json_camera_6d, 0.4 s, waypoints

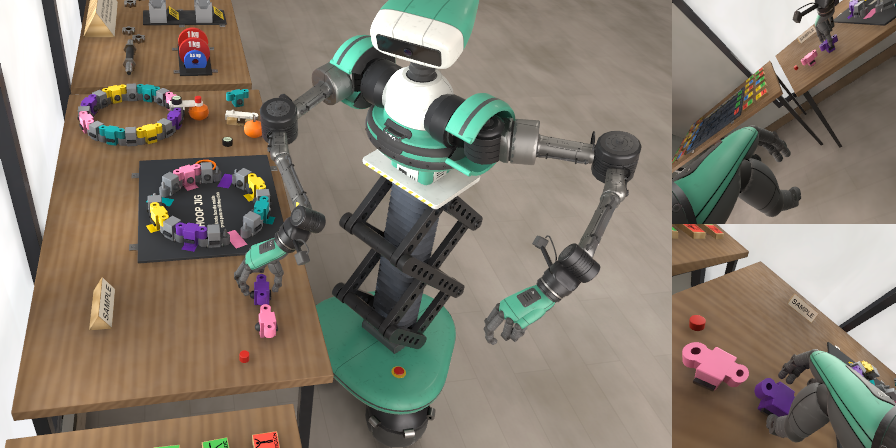R -180 152 1637, -8 78 62, -99 1 -13, 52, tips 14 13 124, 24 80 125, 6 80 125, -10 40 66, -21 39 59. L 358 233 1457, -10 78 62, 94 -13 30, 44, tips 16 -17 124, 24 -76 125, 7 -77 125, -10 -40 66, -21 -39 60. Base. Camera 1187, 8 -78 -62
{"right": {"position": [-0.180, 0.152, 1.637], "rotation": [0.107, 0.624, -0.774, -0.991, 0.006, -0.132], "gripper": 0.052, "thumb": [0.014, 0.013, 0.124], "index": [0.024, 0.080, 0.125], "middle": [0.006, 0.080, 0.125], "ring": [-0.010, 0.040, 0.066], "little": [-0.021, 0.039, 0.059]}, "left": {"position": [0.358, 0.233, 1.457], "rotation": [-0.315, -0.614, 0.724, 0.944, -0.125, 0.305], "gripper": 0.044, "thumb": [0.016, -0.017, 0.124], "index": [0.024, -0.076, 0.125], "middle": [0.007, -0.077, 0.125], "ring": [-0.010, -0.040, 0.066], "little": [-0.021, -0.039, 0.060]}, "base": [0.000, 0.000, 0.000]}

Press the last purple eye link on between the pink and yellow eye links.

{"right": {"position": [-0.179, 0.152, 1.637], "rotation": [0.108, 0.622, -0.776, -0.991, 0.006, -0.133], "gripper": 0.034, "thumb": [0.015, 0.024, 0.124], "index": [0.024, 0.069, 0.125], "middle": [0.006, 0.070, 0.125], "ring": [-0.010, 0.040, 0.066], "little": [-0.021, 0.039, 0.059]}, "left": {"position": [0.358, 0.233, 1.457], "rotation": [-0.315, -0.614, 0.724, 0.944, -0.125, 0.305], "gripper": 0.044, "thumb": [0.016, -0.016, 0.124], "index": [0.025, -0.075, 0.125], "middle": [0.007, -0.077, 0.125], "ring": [-0.010, -0.040, 0.065], "little": [-0.021, -0.039, 0.060]}, "base": [0.000, 0.000, 0.000]}
